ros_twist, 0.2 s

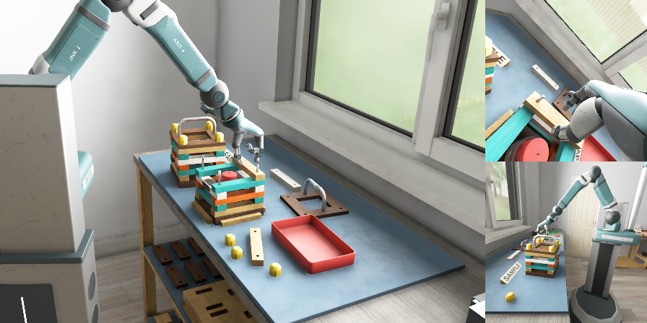R 272 -510 160, -3 -1 -100, 40 -92 0, 23, tips 15 20 124, 15 73 125, 7 44 74. Base. Camera -1079 -396 714, 92 -7 -38, -6 -100 3

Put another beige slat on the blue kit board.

twist: {linear: {x: 0.003, y: 0.000, z: -0.071}, angular: {x: 0.00, y: 0.00, z: 0.00}}
gripper: {position: 0.023}
thumb: {thumb_x: 0.000, thumb_y: 0.000, thumb_z: 0.000}
index: {index_x: 0.000, index_y: 0.000, index_z: 0.000}
middle: {middle_x: 0.000, middle_y: 0.000, middle_z: 0.000}
cmd_vel: {linear: {x: 0.000, y: 0.000}, angular: {z: 0.00}}
